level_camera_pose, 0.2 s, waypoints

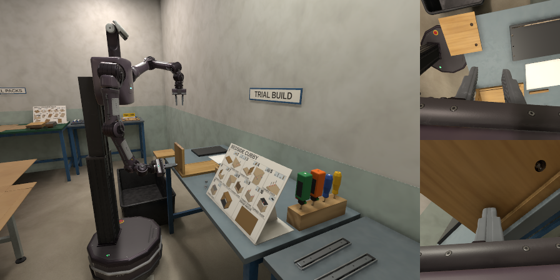R -243 516 1362, 91 0 41, 31 65 -70, 0. L -247 137 1753, 0 100 0, 99 0 16, 36. Base. Camera 556, 0 24 97, 100 0 0
R439629591591500541531565430000 L438534688500600500599500516036 B500500500

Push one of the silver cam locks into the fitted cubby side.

R440629591591500541531565430000
